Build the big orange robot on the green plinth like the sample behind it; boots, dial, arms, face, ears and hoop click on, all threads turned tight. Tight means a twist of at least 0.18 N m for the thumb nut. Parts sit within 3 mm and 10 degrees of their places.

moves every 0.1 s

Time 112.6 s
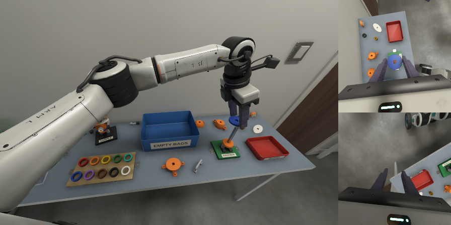C540 R647591286500600500418500558049e635531213 L570579332540592503511499401054e470530310 E513540

L517504502
L507507501
L502512500
L500514501
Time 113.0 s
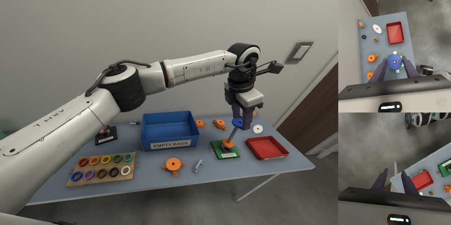C540 R647590286500600500418500558049e635531213 L573583332540592504511500401054e475531308 E513540

L500514500
L500516500
L500519500
L500526500
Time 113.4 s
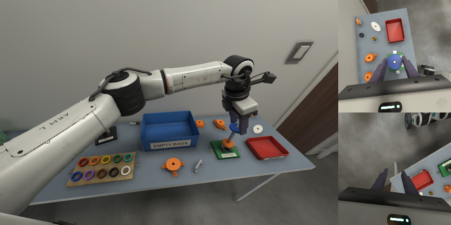C540 R647590286500600500418500558049e635531213 L573591332540592504511500401054e474535309 E513540

L500532500
L500535500
L500535500
L500533500
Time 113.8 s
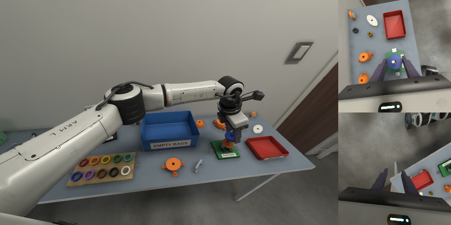C540 R647590286500600500418500558049e635531213 L573606332540592504511499401054e474543309 E513540

L500529500
L500521500
L500513499
L500506500
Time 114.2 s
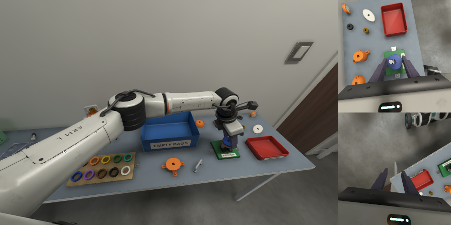C540 R647590286500600500418500558049e635531213 L573614332540592504511500401054e474548308 E513540

hold
hold
L500501500500500500513
hold
hold
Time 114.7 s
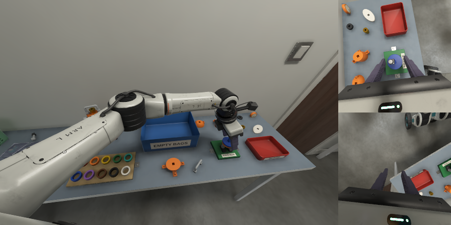C540 R647591286500600500418500558049e635531213 L573614332540591504511500401067e474548308 E513540

hold
R498496503500502500500 L498492500
R494490507499505501500 L495480500500500501500
R484491518498512502500 L484472500500500502500
